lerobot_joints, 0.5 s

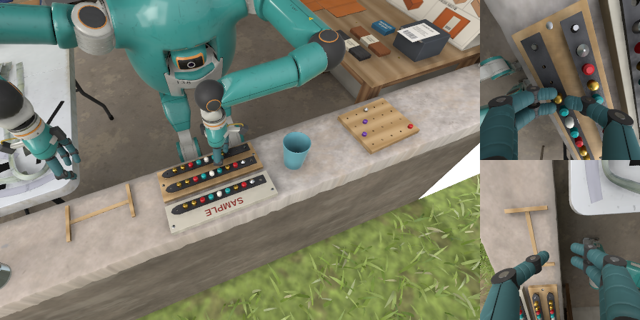R joints 90 118 -62 126 107 -78 -146, 381 -398 122, -1 1 -100, -100 0 1, 33, tips 0 -25 145, 12 24 146, -12 24 147. L joints 112 38 -78 107 -95 87 68, 428 -16 28, -1 1 -100, 91 -42 -1, 10, tips 0 15 130, 12 -12 130, -12 -12 130. Torso joints 331. Base. Camera 901 -101 679, -55 16 -82, 36 93 -5
{"right_j1.pos": 90.1, "right_j2.pos": 117.5, "right_j3.pos": -61.8, "right_j4.pos": 126.1, "right_j5.pos": 106.7, "right_j6.pos": -77.6, "right_j7.pos": -146.1, "right_grip.pos": 26, "right_thumb_x.pos": 0.0, "right_thumb_y.pos": -25.4, "right_thumb_z.pos": 145.1, "right_index_x.pos": 11.5, "right_index_y.pos": 24.2, "right_index_z.pos": 146.3, "right_middle_x.pos": -11.5, "right_middle_y.pos": 24.4, "right_middle_z.pos": 146.6, "left_j1.pos": 111.7, "left_j2.pos": 37.6, "left_j3.pos": -77.6, "left_j4.pos": 106.5, "left_j5.pos": -95.1, "left_j6.pos": 86.8, "left_j7.pos": 68.3, "left_grip.pos": 8, "left_thumb_x.pos": 0.0, "left_thumb_y.pos": 14.6, "left_thumb_z.pos": 129.5, "left_index_x.pos": 11.5, "left_index_y.pos": -12.0, "left_index_z.pos": 130.2, "left_middle_x.pos": -11.5, "left_middle_y.pos": -12.2, "left_middle_z.pos": 130.2, "t1.pos": 331.3, "forward.pos": 0.0, "left.pos": 0.0, "turn_left.pos": 0.0}

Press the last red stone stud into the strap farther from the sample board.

{"right_j1.pos": 90.1, "right_j2.pos": 117.5, "right_j3.pos": -61.8, "right_j4.pos": 126.1, "right_j5.pos": 106.7, "right_j6.pos": -77.6, "right_j7.pos": -146.1, "right_grip.pos": 26, "right_thumb_x.pos": 0.0, "right_thumb_y.pos": -26.2, "right_thumb_z.pos": 145.1, "right_index_x.pos": 11.5, "right_index_y.pos": 23.6, "right_index_z.pos": 146.4, "right_middle_x.pos": -11.5, "right_middle_y.pos": 24.5, "right_middle_z.pos": 146.5, "left_j1.pos": 112.2, "left_j2.pos": 37.9, "left_j3.pos": -77.1, "left_j4.pos": 106.9, "left_j5.pos": -94.4, "left_j6.pos": 87.3, "left_j7.pos": 68.5, "left_grip.pos": 11, "left_thumb_x.pos": 0.0, "left_thumb_y.pos": 15.4, "left_thumb_z.pos": 129.5, "left_index_x.pos": 11.5, "left_index_y.pos": -14.6, "left_index_z.pos": 130.6, "left_middle_x.pos": -11.5, "left_middle_y.pos": -15.3, "left_middle_z.pos": 130.6, "t1.pos": 331.4, "forward.pos": 0.0, "left.pos": 0.1, "turn_left.pos": 0.0}
